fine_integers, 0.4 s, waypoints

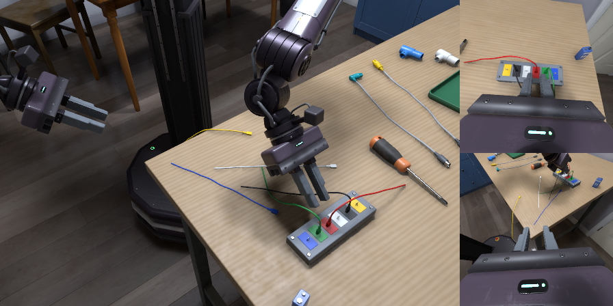R 499 84 160, -26 77 -58, 95 32 0, 28. L 531 514 69, 48 54 -69, 76 -65 1, 16. Camera 951 473 605, -67 -19 -72, -23 97 -4
49946,8362,15951,-13265,-18472,-6824,2776,53090,51351,6924,-23854,-10953,-10269,1569

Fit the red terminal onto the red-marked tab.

49958,8348,15928,-13272,-18469,-6823,2776,48308,47274,12150,-23881,-10958,-10157,3069
